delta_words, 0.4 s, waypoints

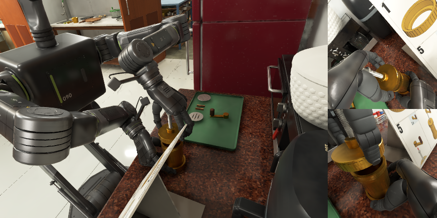R -24 498 430, 76 65 -4, -5 0 -100, 47, tips 16 4 125, 16 87 125, 6 45 62, -10 43 56, -22 42 51. L -18 372 432, 0 100 0, -81 -1 59, 67, tips 15 -5 124, 24 -87 125, 5 -87 125, -10 -43 56, -22 -42 51. Base. Camera 513, -6 57 82, 99 10 0

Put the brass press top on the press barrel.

R right 0 tipaway 0 close 15t500511501i501490500m500500500r500500500l501499501 L left 2 down 21 near 1 tipaway 0 close 15t501481499i499510500m500508499r500501500l500500500 B500500500
